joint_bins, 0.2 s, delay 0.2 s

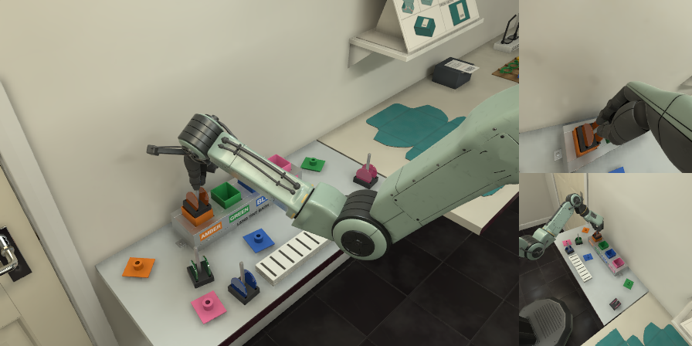R joints -19 28 86 -32 -87 63, 734 114 183, 15 7 -99, 67 -74 5, 0, tips 20 45 149, 30 62 150, 8 62 150, -13 50 74. Torso joints 775. Base. Camera 34 570 843, 57 -54 -62, -71 -70 -4

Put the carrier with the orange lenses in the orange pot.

128 136 116 130 123 125 0 128 128 128 128 128 128 128 128 128 128 128 128 128 128 128 128
